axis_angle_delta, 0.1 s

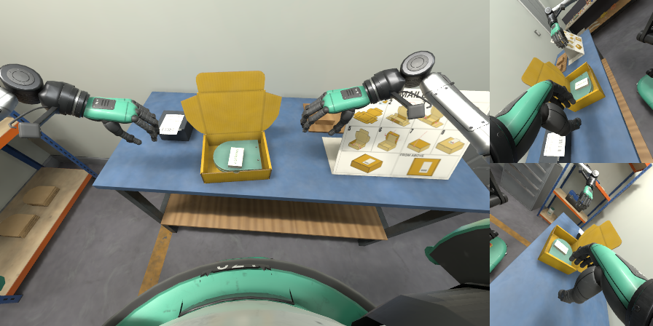R 453 -254 205, 9 18 -98, 13 97 19, 67, tips 15 6 125, 21 88 126, 4 88 126, -13 87 122, -27 88 109. L 455 239 205, 9 -18 -98, -12 97 -19, 31, tips 15 -24 125, 21 -70 125, 4 -70 125, -13 -70 122, -27 -73 109. Base. Head -5 52. Camera 99 -6 564, 57 -5 -82, -8 -100 0

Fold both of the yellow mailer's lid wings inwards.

right position: 1.3 1.0 0.7; rotation: 0.08 -0.90 0.43 10.2; gripper: 6.2; thumb: 0.0 0.4 0.0; index: 0.0 -0.2 -0.1; middle: 0.0 -0.2 0.0; ring: 0.0 -0.1 0.0; little: 0.0 0.0 0.0
left position: 1.4 -1.0 0.6; rotation: -0.08 -0.89 -0.44 10.0; gripper: 5.8; thumb: 0.0 1.5 0.0; index: 0.0 -1.5 0.0; middle: 0.0 -1.4 0.0; ring: 0.0 -1.4 0.0; little: 0.0 -1.4 0.0
base: 0.0 0.0 0.0
